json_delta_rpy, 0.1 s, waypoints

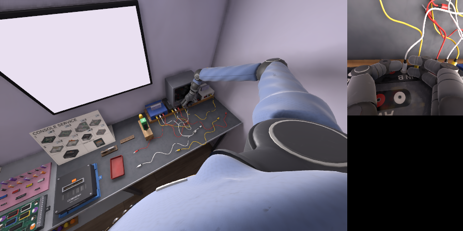R 749 -534 72, 9 17 -98, -1 99 17, 13, tips 0 -19 158, 15 17 160, -15 17 160. Base. Head -29 52. Camera 123 -46 927, 54 -29 -79, -48 -88 0

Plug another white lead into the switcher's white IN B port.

{"arm": {"position": {"x": 0.0, "y": -0.3, "z": -0.4}, "rotation": {"roll": -0.1, "pitch": 0.6, "yaw": 0.1}, "grip": 0.11, "thumb": {"thumb_x": 0.0, "thumb_y": -2.2, "thumb_z": 0.5}, "index": {"index_x": 0.0, "index_y": 3.0, "index_z": 0.3}, "middle": {"middle_x": 0.0, "middle_y": 2.7, "middle_z": 0.1}}, "base": {"forward": 0.2, "left": -0.1, "turn_left": 0.0}, "head": {"pan": -0.1, "tilt": -0.1}}
